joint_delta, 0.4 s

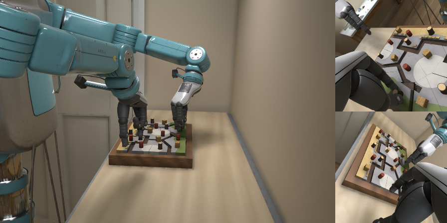R joints 78 59 -94 126 68 -44 8, 381 -139 112, 0 0 -100, 45 89 0, 39, tips 15 9 125, 15 84 126, 6 43 74. L joints 79 14 -87 48 115 -77 -92, 517 72 77, 2 3 -100, 48 87 4, 2, tips 15 -33 125, 16 -57 126, 7 -44 70. Torso joints 374. Base. Camera 421 -944 377, 5 97 -24, 100 -5 2

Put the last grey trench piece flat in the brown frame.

R500500500500500500500501t500500500i500500500m500500500 L496506500512497505504498t500497499i500504499m500500501
